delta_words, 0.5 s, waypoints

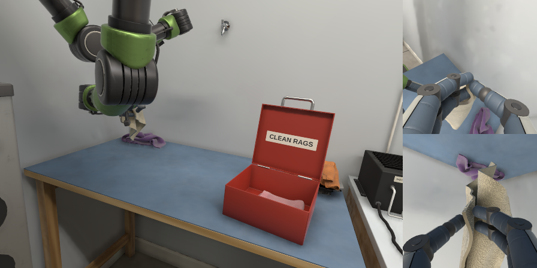R -258 176 968, 3 40 91, -95 28 -9, 10, tips 0 -14 145, 12 12 147, -12 13 146. L -284 -48 1027, -78 62 -6, -29 -27 92, 0, tips 0 7 145, 12 -4 147, -12 -3 147. Base. Camera 397, 2 25 97, 100 -7 0

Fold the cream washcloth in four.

R right 0 close 10t500507500i500491500m500491500 L right 0 open 1t500474485i500520489m500521488 B500500500
